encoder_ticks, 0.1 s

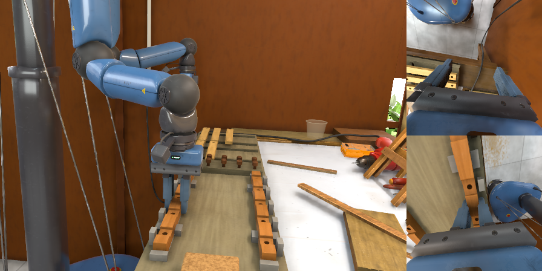R joints 52 -3 92 0 -89 -129, 284 -479 46, 0 0 -100, -98 22 0, 21. L joints 18 -9 114 0 -105 -30, 364 305 137, 0 -1 -100, 21 98 -1, 94. Torso joints 814. Base. Camera 241 -1128 349, 13 96 -24, 99 -13 4
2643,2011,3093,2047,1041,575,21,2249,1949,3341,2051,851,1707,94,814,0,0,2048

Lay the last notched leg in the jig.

2642,2011,3093,2047,1041,575,35,2249,1949,3341,2052,851,1707,94,814,0,0,2048
